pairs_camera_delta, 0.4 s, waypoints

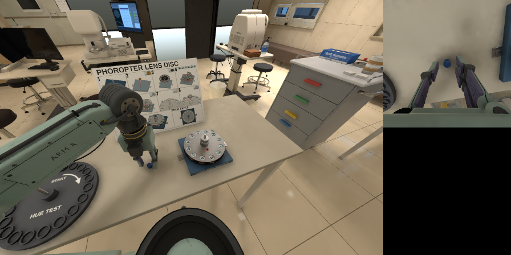R -155 121 453, 0 73 69, 100 -7 7, 38. Base. Camera 435, 0 -72 -69

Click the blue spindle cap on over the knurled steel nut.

position x=+1 y=+9 z=+9 rotation rx=+0.1 ry=+0.2 rz=+0.5 | base forward=+0 left=+0 turn_left=+0.0
